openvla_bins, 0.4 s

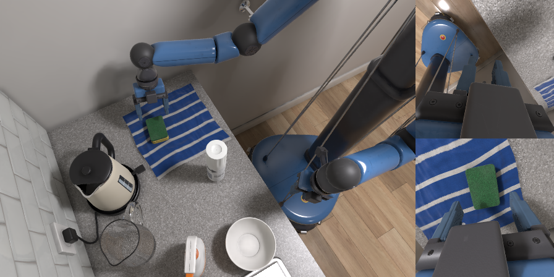R -191 -90 1009, 0 68 73, -95 23 -22, 82. L 280 164 882, -17 36 92, -94 -35 -4, 30. Camera 971, -2 -43 -90

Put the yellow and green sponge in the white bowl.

127 132 134 128 128 128 222 128 128 128 128 128 128 82
